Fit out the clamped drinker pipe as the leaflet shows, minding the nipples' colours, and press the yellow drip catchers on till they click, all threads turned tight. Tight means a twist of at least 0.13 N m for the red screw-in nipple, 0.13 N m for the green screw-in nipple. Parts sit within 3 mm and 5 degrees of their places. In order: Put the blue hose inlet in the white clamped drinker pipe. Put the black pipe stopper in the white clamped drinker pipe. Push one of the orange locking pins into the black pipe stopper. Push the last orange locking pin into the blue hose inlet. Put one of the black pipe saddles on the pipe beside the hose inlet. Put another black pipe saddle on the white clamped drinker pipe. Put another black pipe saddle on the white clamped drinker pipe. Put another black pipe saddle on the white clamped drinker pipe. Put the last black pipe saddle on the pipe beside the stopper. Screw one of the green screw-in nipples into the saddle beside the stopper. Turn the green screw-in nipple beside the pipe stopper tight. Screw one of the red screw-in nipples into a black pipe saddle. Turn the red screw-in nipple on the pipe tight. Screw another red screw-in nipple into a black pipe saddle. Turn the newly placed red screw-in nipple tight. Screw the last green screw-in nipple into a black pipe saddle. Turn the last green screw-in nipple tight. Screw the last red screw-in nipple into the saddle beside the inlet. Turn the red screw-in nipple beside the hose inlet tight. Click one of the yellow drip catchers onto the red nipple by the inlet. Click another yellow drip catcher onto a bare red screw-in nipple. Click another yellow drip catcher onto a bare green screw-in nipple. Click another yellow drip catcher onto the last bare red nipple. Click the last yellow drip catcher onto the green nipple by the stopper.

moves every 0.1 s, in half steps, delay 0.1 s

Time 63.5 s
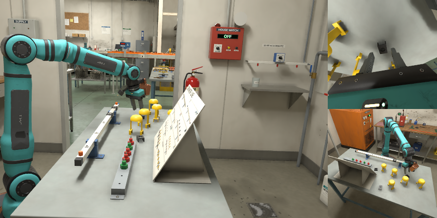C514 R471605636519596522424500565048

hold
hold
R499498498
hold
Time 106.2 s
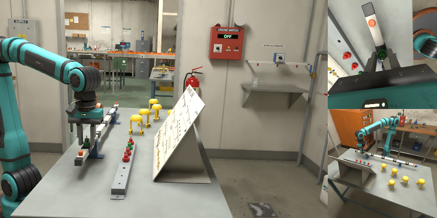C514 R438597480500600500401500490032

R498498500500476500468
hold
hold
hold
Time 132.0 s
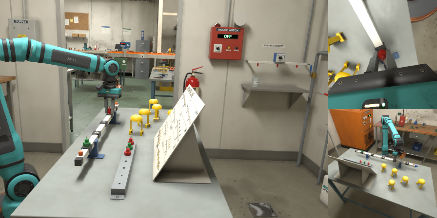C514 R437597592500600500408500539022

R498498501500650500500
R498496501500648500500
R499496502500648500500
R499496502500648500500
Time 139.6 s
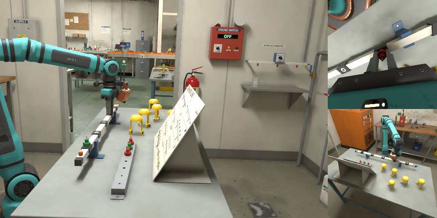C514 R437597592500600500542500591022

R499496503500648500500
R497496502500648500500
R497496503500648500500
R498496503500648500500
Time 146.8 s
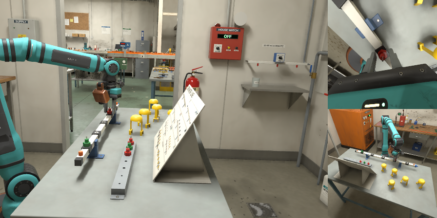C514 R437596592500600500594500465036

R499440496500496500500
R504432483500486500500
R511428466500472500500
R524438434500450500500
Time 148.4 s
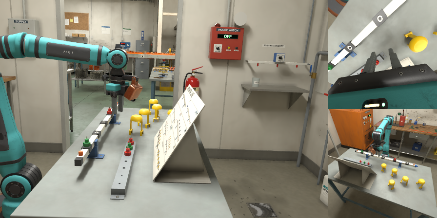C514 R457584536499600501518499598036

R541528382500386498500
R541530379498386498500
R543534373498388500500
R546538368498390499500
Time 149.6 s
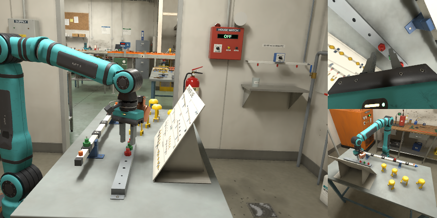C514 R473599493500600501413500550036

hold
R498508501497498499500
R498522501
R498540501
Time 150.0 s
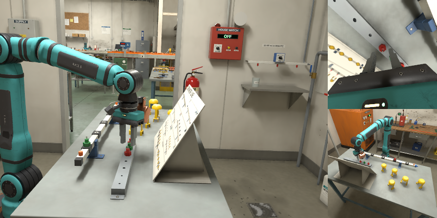C514 R473601493500600500413500549036

R498552501
R498548501
R498538501
R498520501
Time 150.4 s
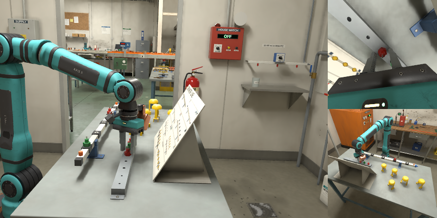C514 R473608493500600499413500549036

R498508501500500500464
hold
hold
hold
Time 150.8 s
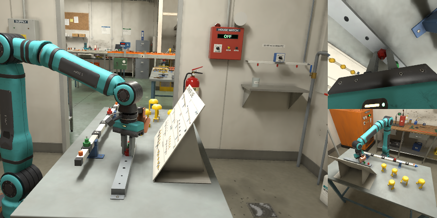C514 R473610493500600499413500549022

R498496501
R498486501
R497472502500498500500
R491456505500490500500
R482444512500478500500
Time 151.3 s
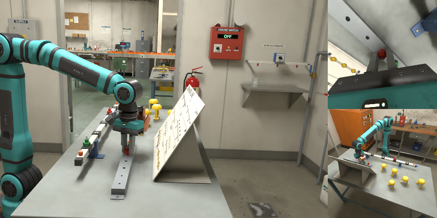C514 R473607493500600499412500548022

R463438525499454498500
R444440540500430500500
R427446549500406500500
R419452557500392500500
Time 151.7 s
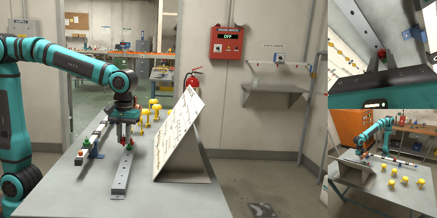C514 R466597498500600499401501517022

R417460559500384500500
R415466559500380500500
R414472559502380502500
R415474560501384503500
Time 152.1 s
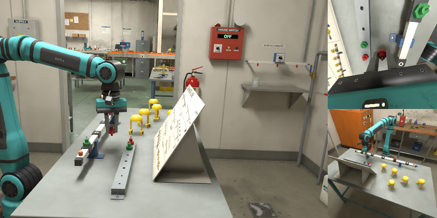C514 R452592507501600499412501453022

R417484557501400503500
R425492551500420500500
R443504539500444500500
R463512524500464500500
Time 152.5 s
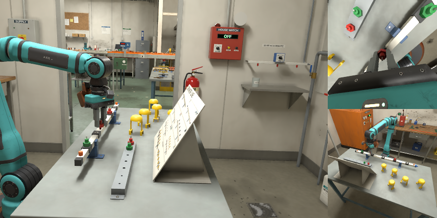C514 R440590516501600500445500416022

R482512512
hold
R496500502
hold
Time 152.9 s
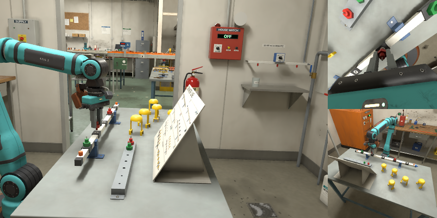C514 R438592517500600500452500412022

hold
R498506501
R496512500
R496518500
R496518500
R498516501
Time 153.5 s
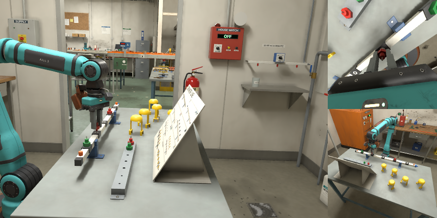C514 R438594517501600500452500412022

R498514501500504500500
R500508500500528500500
R499504503502558499500
R498502501502596499500
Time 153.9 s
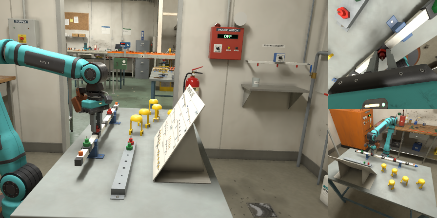C514 R438596517500600500446500416022

R498502501502622499500
R499502501501638499500
R499502502501644498500
R499502502501646498500
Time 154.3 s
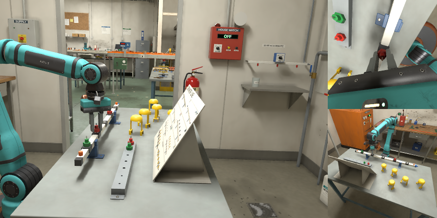C514 R438596517500600500403500476022

R500502502500648498500
R498502502500648498500
R498502502500648498500
R498502501499648498500
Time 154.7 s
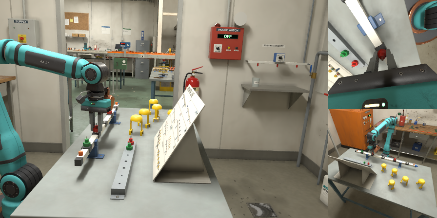C514 R438596517500600499411500545022

R498502501499648498500
R499502501500648500500
R499502502500648500500
R497502501498648499500
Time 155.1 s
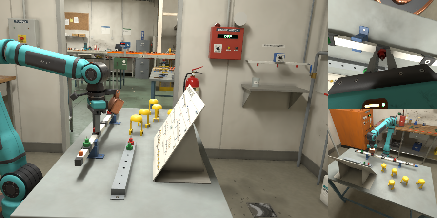C514 R438596517499600500473500596022

R498502502498648500500
R498502502500648500500
R499502502500648500500
R497502504500648500500
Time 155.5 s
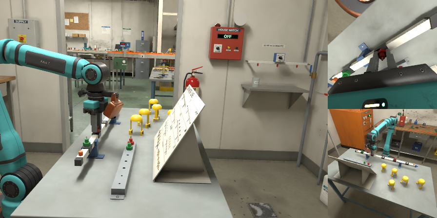C514 R438596517499600500552500586022

R497502502500648500500
R497502503500648500500
R498502503499648502500
R497500503499648502500
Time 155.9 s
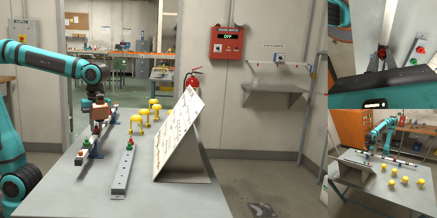C514 R438596517500600500598500521022

R498500502500648500500
R498500502500646500500
R499500503500646500500
R499500503501646502500
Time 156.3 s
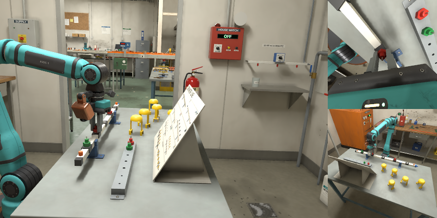C514 R438596517500600500582500443022

R498500504501634502500
R498500503502616501500
R498500504500580500500
R499500502500546500500
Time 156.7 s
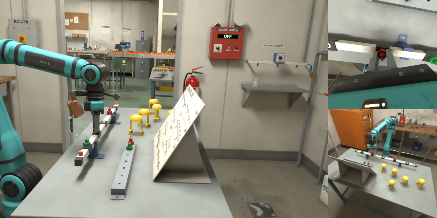C514 R438596517500600500524500403022

hold
hold
hold
hold
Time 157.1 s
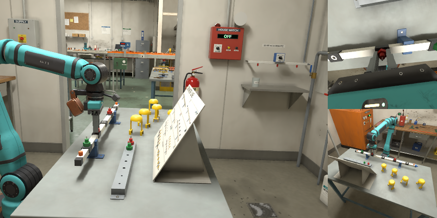C514 R438596517500600500511500401022

R498500502502500500510
hold
hold
hold
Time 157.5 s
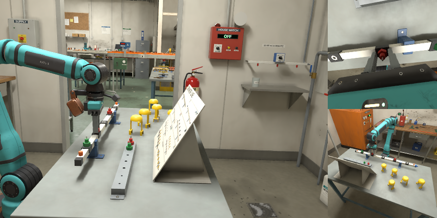C514 R438596517500600501511501401032

R498498500500490500500
R500500502498464500500
R500500502498430500500
R500500502498396500500
R498500499500372500500
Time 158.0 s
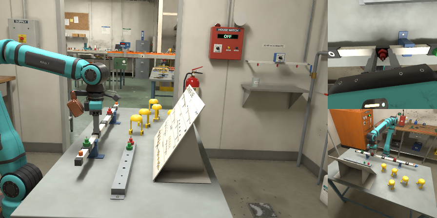C514 R438597517500600500533500406032

R498498499500360500500
R497498501500356500500
R497498500500354500500
R498498501500354500500
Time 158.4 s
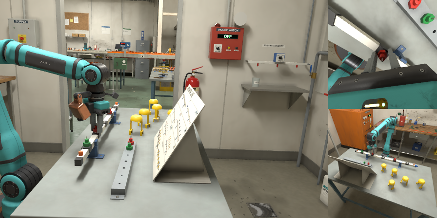C514 R438597517499600500589501455032

R498498501500354500500
R498498500500354498500
R496498500500354498500
R496498501500354498500
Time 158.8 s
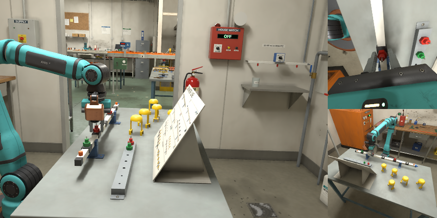C514 R438597517499600500594501534032

R497498501500354500500
R500498500500354500500
R500498500500354500500
R497498499500354500500
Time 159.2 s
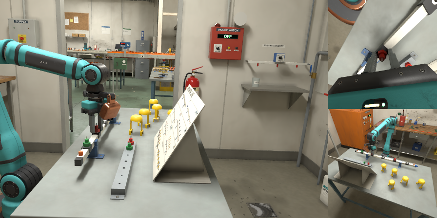C514 R438597517500600500539501592032

R498498501500354500500
R498498500500354500500
R498498500500354500500
R498498499502356501500
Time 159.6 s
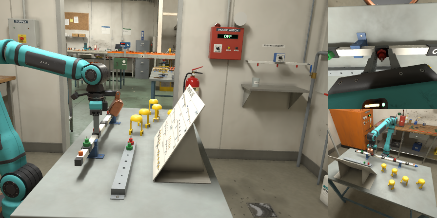C514 R438597517500600499459501591032

R497498501502356501500
R497498500500354500500
R498498501500354500500
R498498501500354500500
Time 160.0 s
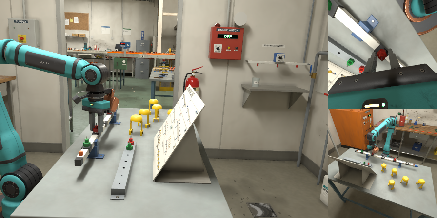C514 R438597517500600500406500533032

R498498500500360500500
R498498500500374500500
R498498500500398500500
R498498499500436500500
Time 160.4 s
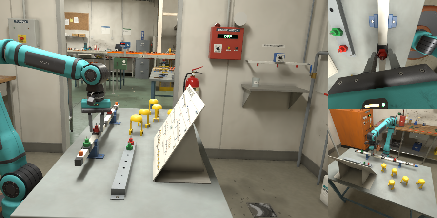C514 R438597517501600500409500459032

R497498501500468500468
R497498501
R499498502
hold
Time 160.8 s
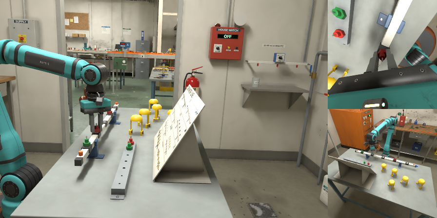C514 R438597517500600500419500441022

R499498502500510500500
R499498502500536500500
R499498502500568500500
R499498502500602500500
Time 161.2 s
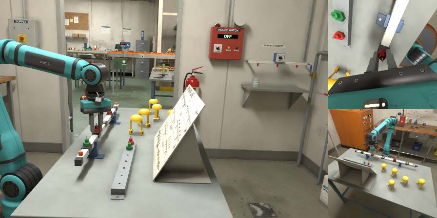C514 R438597517500600500411500454022

R499498502500626500500
R499498502500640500500
R498498502500644500500
R498498502500646500500
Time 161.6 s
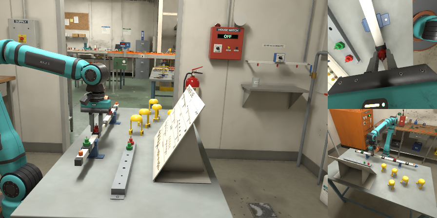C514 R438597517500600500406500534022

R498498500500648500500
R498498501500648500500
R498498501500648500500
R497498503500646500500
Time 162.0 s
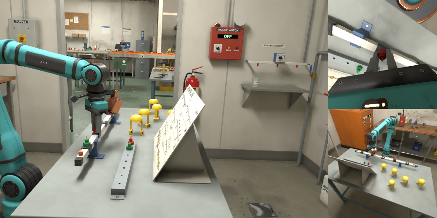C514 R438597517500600500452500588022

R496498503500646500500
R498498501500646500500
R498498502500646500500
R496498502500646500500
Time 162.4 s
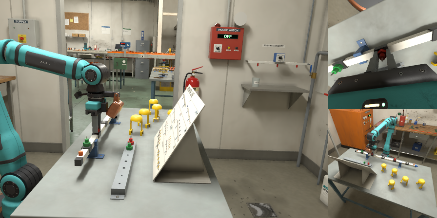C514 R438597517500600500531500595022

R497496503500646500500
R498496504500646500500
R497496503500646500500
R498496503500646500500
